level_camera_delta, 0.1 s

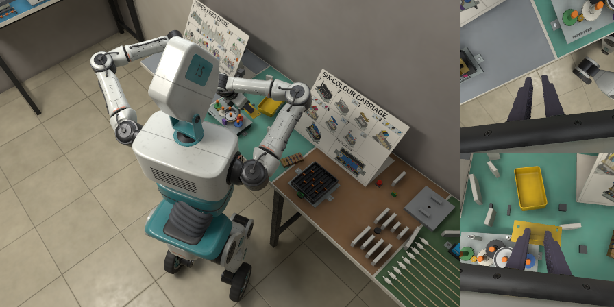R 11 1216 1077, 39 88 28, 59 -1 -80, 27. L -273 1212 1221, 0 100 0, 39 0 -92, 19. Base. Camera 2150, -5 82 57, 100 6 0

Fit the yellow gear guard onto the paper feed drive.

R458500533501495501474 L500500500500500500500 B500500500
